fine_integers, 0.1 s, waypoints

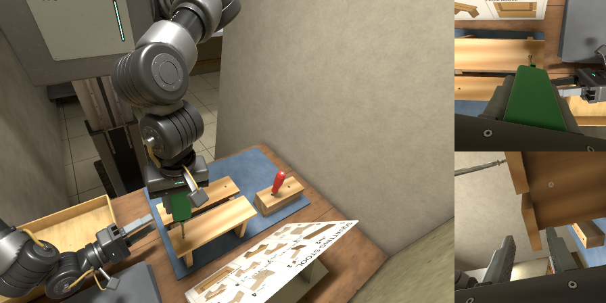R 506 -49 147, -8 100 0, 1 0 -100, 41. L 599 13 314, 0 0 -100, -27 -96 0, 42. Base. Camera 850 -86 723, -56 48 -68, 58 81 9
50574,-4860,14714,-15702,-653,542,4056,59869,1280,31426,31080,-4338,-56,4181,0,0,0

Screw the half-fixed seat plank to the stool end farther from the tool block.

50881,-4831,14573,-15702,-625,569,4056,60099,1308,29991,31123,-4476,-80,3196,-56,0,-2
